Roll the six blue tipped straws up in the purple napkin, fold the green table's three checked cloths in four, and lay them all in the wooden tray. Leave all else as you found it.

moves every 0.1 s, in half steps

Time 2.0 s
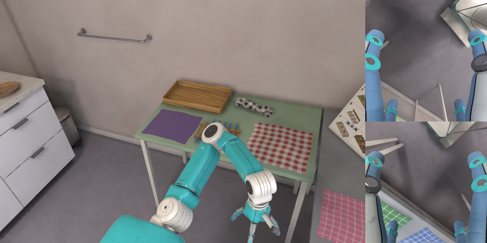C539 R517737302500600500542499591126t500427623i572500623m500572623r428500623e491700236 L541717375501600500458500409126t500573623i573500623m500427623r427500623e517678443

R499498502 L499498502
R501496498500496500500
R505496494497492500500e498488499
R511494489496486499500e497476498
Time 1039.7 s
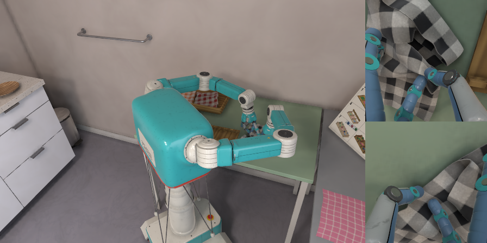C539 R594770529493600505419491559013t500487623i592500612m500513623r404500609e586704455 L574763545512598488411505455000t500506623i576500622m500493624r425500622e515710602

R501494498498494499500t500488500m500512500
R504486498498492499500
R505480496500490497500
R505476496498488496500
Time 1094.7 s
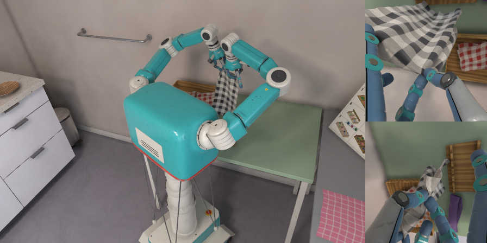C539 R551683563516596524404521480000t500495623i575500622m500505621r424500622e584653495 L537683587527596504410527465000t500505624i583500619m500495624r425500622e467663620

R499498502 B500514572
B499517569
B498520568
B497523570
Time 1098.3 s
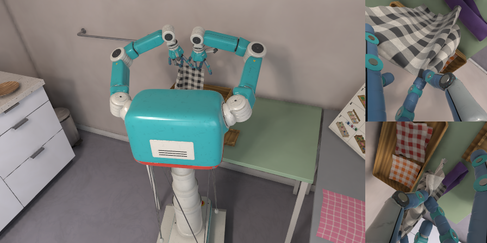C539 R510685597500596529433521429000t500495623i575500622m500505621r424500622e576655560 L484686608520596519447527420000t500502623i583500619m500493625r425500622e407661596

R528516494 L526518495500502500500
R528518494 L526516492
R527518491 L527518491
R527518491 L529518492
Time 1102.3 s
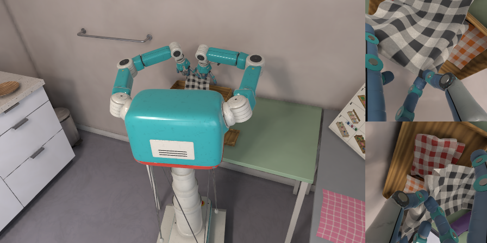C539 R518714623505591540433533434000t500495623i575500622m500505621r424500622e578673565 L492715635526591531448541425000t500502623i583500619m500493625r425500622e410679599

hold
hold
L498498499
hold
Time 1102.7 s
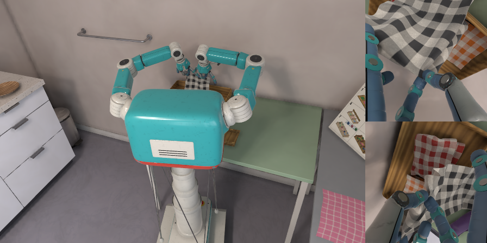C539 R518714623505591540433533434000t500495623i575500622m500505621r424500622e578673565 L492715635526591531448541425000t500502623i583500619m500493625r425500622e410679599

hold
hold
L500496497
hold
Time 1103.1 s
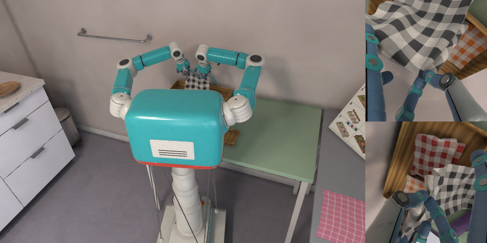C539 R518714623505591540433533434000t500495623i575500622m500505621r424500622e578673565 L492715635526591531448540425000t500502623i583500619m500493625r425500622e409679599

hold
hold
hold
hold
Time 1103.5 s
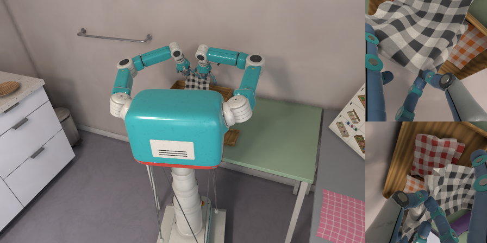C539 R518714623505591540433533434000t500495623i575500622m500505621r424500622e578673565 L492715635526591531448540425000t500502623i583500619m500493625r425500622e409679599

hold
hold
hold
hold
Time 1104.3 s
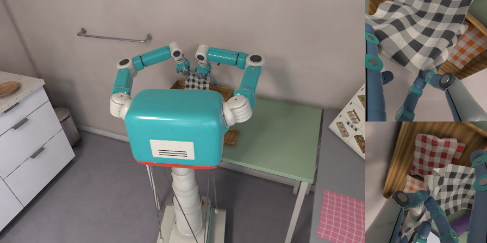C539 R518714623505591540433533434000t500495623i575500622m500505621r424500622e578673565 L492715635526591531448541425000t500502623i583500619m500493625r425500622e409679599

hold
hold
hold
hold
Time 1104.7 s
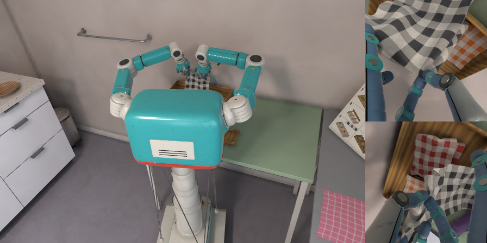C539 R518714623505591540433533434000t500495623i575500622m500505621r424500622e578673565 L492715635526591531448541425000t500502623i583500619m500493625r425500622e409679599

hold
hold
hold
hold
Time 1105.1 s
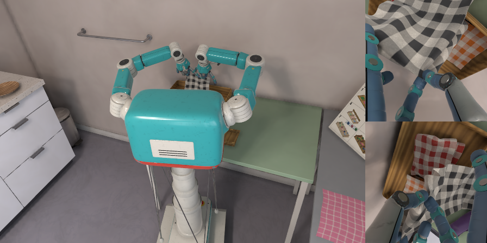C539 R518714623505591540433533434000t500495623i575500622m500505621r424500622e578673565 L492715635526591531448541425000t500502623i583500619m500493625r425500622e409679599

hold
R500496500
R502494501501500498500 L502494501
R505492504 L505492504503500500500
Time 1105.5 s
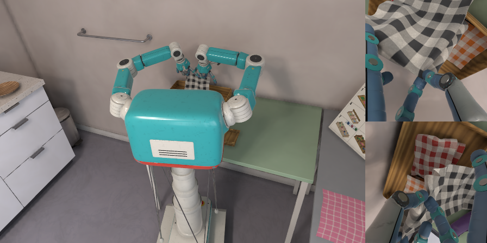C539 R518714623505591541433534434000t500495623i575500622m500505621r424500622e578672565 L492714635526591531448540425000t500502623i583500619m500493625r425500622e410679599

R508490509504500498500e502488497 L508490509
R511488511505500496500 L510488513504500498500
R513486513505500496500 L513486513505500496500
R513486515505500496500 L513484515507500498500
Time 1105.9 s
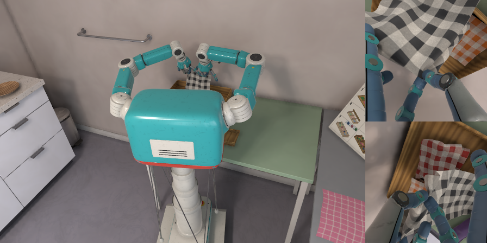C539 R520712626507590543434537435000t500495623i575500622m500505621r424500622e578670565 L495713638527590534448543426000t500502623i583500619m500493625r425500622e412678599

R514484518507498498500 L515484517507500498500
R515484517507500498500 L515486517507500498500
R515486517507500498500 L515486517507500498500
R517488518508500496500 L515488517508500496500
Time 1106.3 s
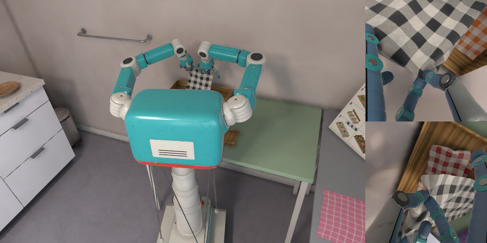C539 R523709630509588548435541436000t500495623i575500622m500505621r424500622e579669564 L498710642529588538449547428000t500502623i583500619m500493624r425500622e415677599

R517490518508500496500 L514490518508500496500
R514490518505500496500 L514490518507500498500
R513490515505500496500 L515490517507500498500
R512492514507500498500 L513492515505500496500
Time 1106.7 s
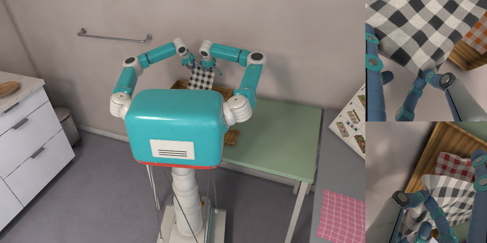C539 R527708634511585551436546438000t500495623i575500622m500505621r424500622e579669564 L502708646531585542450552431000t500502623i583500619m500494624r425500622e419677599

R510494510507500498500 L509492512505500496500
R507496508 L508494506
hold
L501496498
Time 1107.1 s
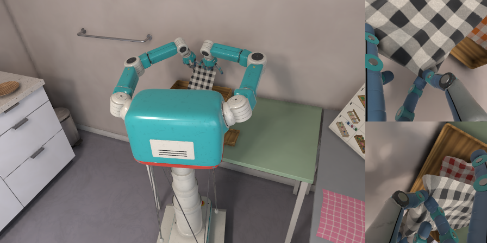C539 R529707637512583554436548440000t500495623i575500622m500505621r424500622e580669564 L503708648532584544451554432000t500502623i583500619m500494624r425500622e420677599

R500496497 L498496499
hold
hold
hold
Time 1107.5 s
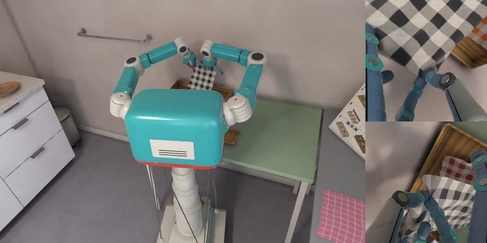C539 R529707637512583554436548440000t500495623i575500622m500505621r424500622e580669564 L503708648532584544451554432000t500502623i583500619m500494624r425500622e420677599

hold
hold
hold
hold
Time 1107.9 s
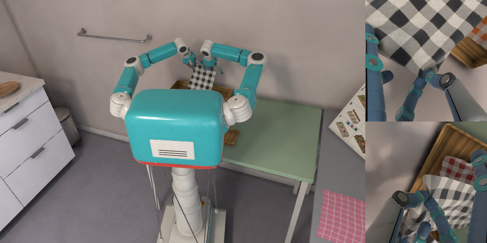C539 R529707637512583554436548440000t500495623i575500622m500505621r424500622e580669564 L503708648532584544451554432000t500502623i583500619m500494624r425500622e420677599

hold
hold
R502500501501500498500 L500498500503500500500
R502502504503500500500 L502500504
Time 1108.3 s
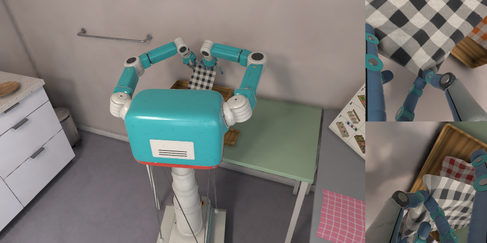C539 R529707637513583554437549440000t500495623i575500622m500505621r424500622e580669564 L503708649532584545451555432000t500502623i583500619m500494624r425500622e420677599

R502504507503500500500 L504504508504500498500
R503506510504500498500 L505506509504500498500
R503508512504500498500 L504508511505500496500
R505508514506500499500 L505508514505500496500
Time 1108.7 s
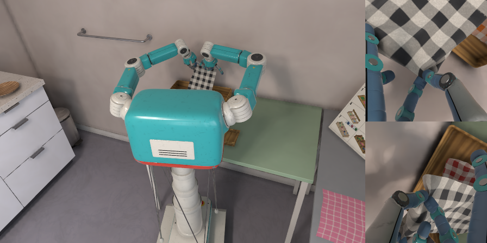C539 R530709639513582556437551441000t500495623i575500622m500505621r424500622e579671564 L504710651533582547452558434000t500502623i583500619m500494624r425500622e420678599

R505508514507500498500 L503508515505500496500
R505508514505500496500 L505508514507500498500
R505508514505500496500 L505508514507500498500
R507510513507500498500 L506508515505500496500
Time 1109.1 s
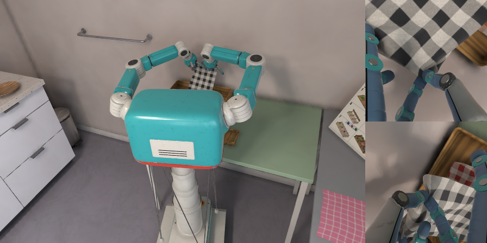C539 R531712643515579559438554443000t500495623i575500622m500505621r424500622e579672565 L506712655535579550453561436000t500502623i583500619m500494624r425500622e421680599

R507510513506500499500 L506508515505500496500
R505508514507500498500 L506508512507500498500
R503506512 L504508511507500498500
R503506510504500498500 L503508512t500479485
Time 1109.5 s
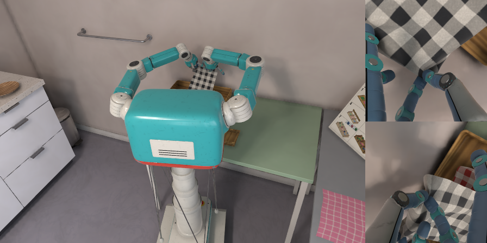C539 R532714647516576563439557445000t500495623i575500622m500505621r424500622e579674565 L507715658537576554454565439000t500502623i583500619m500494624r425500622e422683599

R504506508504500498500 L503506510504500498500
R504504505504500498500 L502502504
hold
R498496499 L501496498
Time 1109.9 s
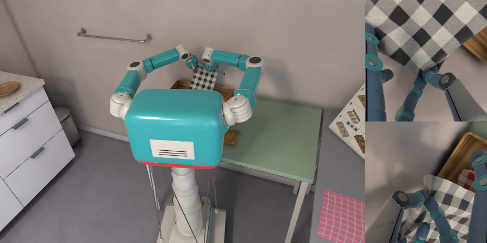C539 R533715648517575564440559447000t500495622i575500622m500505621r424500622e579675565 L507716660537575555455566440000t500502623i583500619m500494624r425500622e423684599

hold
hold
hold
hold
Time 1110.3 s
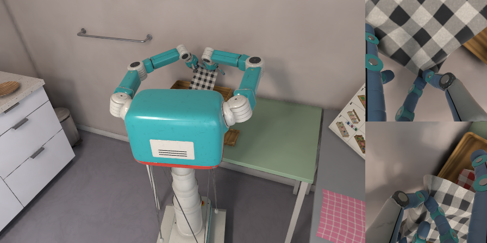C539 R533715648517575564440559447000t500495622i575500622m500505621r424500622e578675565 L508716660537575555455566440000t500502623i583500619m500494624r425500622e423684599

hold
hold
hold
R500498500 L500498500
R503498502503500500500 L502498504503500500500
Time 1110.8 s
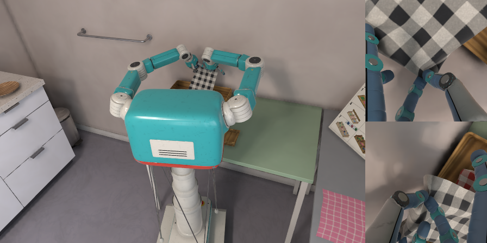C539 R533715649517575565440559447000t500495622i575500622m500505621r424500622e578675565 L508716660537575555455566440000t500502623i583500619m500494624r425500622e423684599

R504500505504500498500 L504500508504500498500
R505500509504500498500 L505500509504498498500
R506502512504500498500 L504500511504498498500
R506502512505500496500 L506500512507500498500
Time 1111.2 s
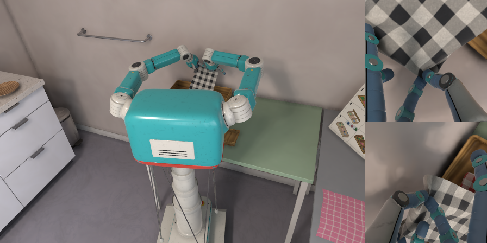C539 R534716651518572567440562449000t500495622i575500622m500505621r424500622e578676566 L509717663538572558456569442000t500502623i583500619m500494624r425500622e425684598

R506500512507500498500 L506502512507500498500
R506500512507500498500 L506502512505500496500
R507502513 L506500515505500496500
R505502514504498498500 L506500515507500498500
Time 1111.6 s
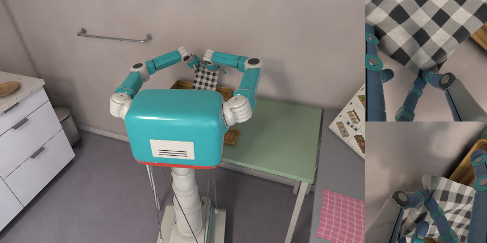C539 R536717655519569569442565451000t500495622i575500622m500505621r424500622e577677566 L510718667539569561458572445000t500502623i583500619m500494624r425500622e426686598

R506502512507500498500 L506500512507500498500
R505500509 L505500509504500498500
R504498508504500498500 L504500508504500498500
R502498504 L502498504
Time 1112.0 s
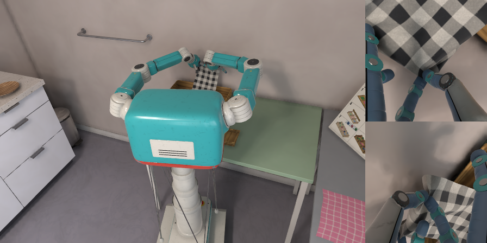C539 R537718657520567572443567453000t500495622i575500622m500505621r424500622e577678566 L512718669540567563459575448000t500502623i583500619m500494624r425500622e428687598

hold
hold
hold
hold
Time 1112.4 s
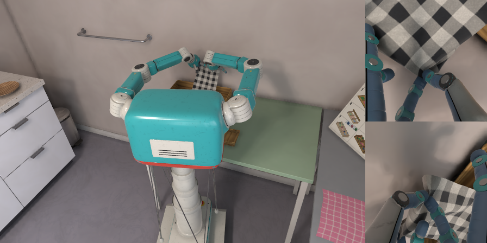C539 R537718657520567572443567453000t500495622i575500622m500505621r424500622e577679566 L512718669540566563459575448000t500502623i583500619m500494624r425500622e428687598

hold
hold
hold
hold
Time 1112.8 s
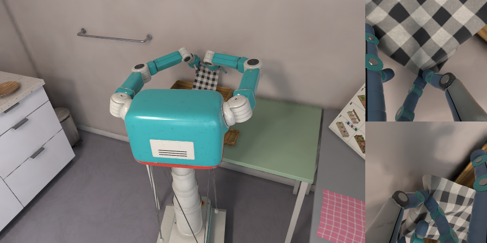C539 R537718657520567572443567453000t500495622i575500622m500505621r424500622e577679566 L512718669540566563459575448000t500502623i583500619m500494624r425500622e428687598

hold
hold
hold
hold
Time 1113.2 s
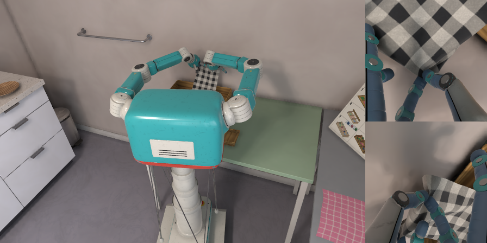C539 R537718657520567572443567453000t500495622i575500622m500505621r424500622e577679566 L512718669540566563459575448000t500502623i583500619m500494624r425500622e428687598

hold
hold
hold
hold
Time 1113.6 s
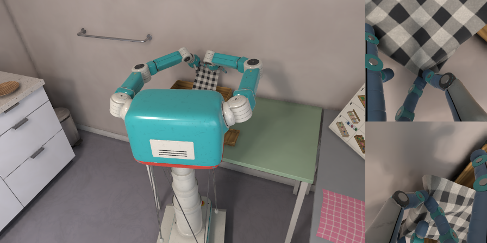C539 R537718657520567572443567453000t500495622i575500622m500505621r424500622e577679566 L512718669540566563459575448000t500502623i583500619m500494624r425500622e428687598

hold
hold
hold
hold
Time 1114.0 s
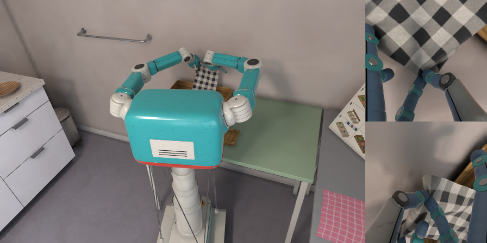C539 R537718657520567572443567453000t500495622i575500622m500505621r424500622e577679566 L512718669540566563459575448000t500502623i583500619m500494624r425500622e428687598

hold
hold
R498502499 L498502499
R497506500503500500500 L497506500
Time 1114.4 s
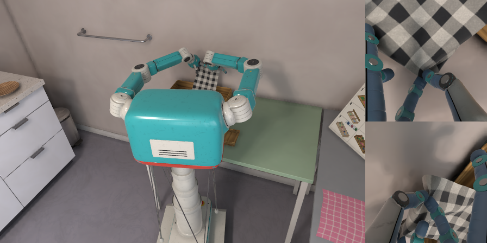C539 R537719657520567572443567454000t500495622i575500622m500505621r424500622e577679566 L512719669540566563459575448000t500502623i583500619m500494624r425500622e428687598

R496512502 L496512502503500500500
R493516502504500498500 L493516502504500498500
R493520502 L492520501
R493522502504500498500 L493522502501500498500
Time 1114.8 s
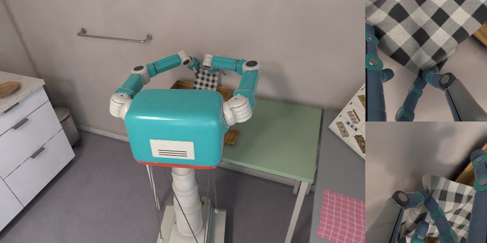C539 R536722658521565573443569455000t500495622i575500622m500505621r424500622e576681567 L510723670541565564459576449000t500502623i583500619m500494624r425500622e427690598

R492522501 L493524502503500500500
R492522501 L490522500503500500500
R491520498 L490522497e484506501
R489522494 L490522497e487508500
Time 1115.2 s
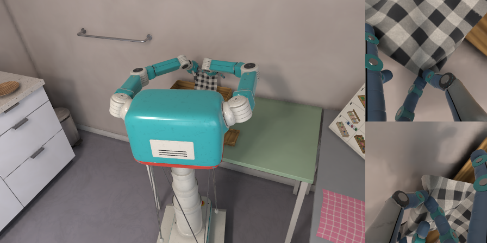C539 R534728659521564574444570456000t500495622i575500622m500505621r424500622e574685568 L508729670541564565460577450000t500502623i583500619m500494624r425500622e425693598

R491520493 L492518494
R489516491 L489516491
R488512486 L487512487497500500500
R488510480497500500500 L488508480
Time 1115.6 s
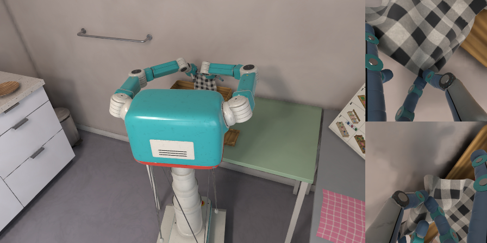C539 R532732657521564574444570456000t500495622i575500622m500505621r424500622e573687568 L506733669541565564459576449000t500502623i583500619m500494624r425500622e421695598

R489506479496500502500 L488506476497500500500
R487504477496500502500 L486506476496500502500
R488504476496500502500 L488506476
R488506476 L488506476496500502500
